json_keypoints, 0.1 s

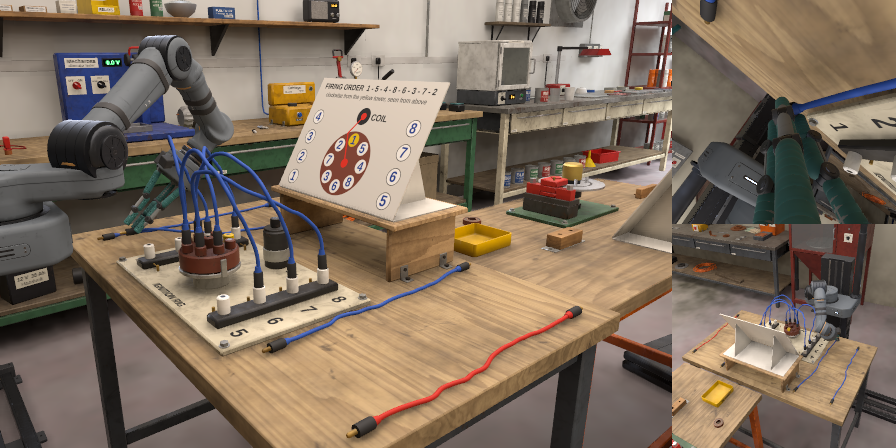R 345 185 70, -71 9 -70, 70 -8 -71, 19. Base. Camera -45 -1110 446, 58 76 -29, 79 -61 -1
{"arm": {"points": [429.3, 174.6, 154.7, 331.1, 186.4, 84.1, 358.2, 183.5, 56.5]}, "base": [0.0, 0.0, 0.000]}

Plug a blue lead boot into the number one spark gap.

{"arm": {"points": [429.4, 174.7, 154.5, 337.7, 185.7, 77.3, 351.8, 184.2, 63.0]}}
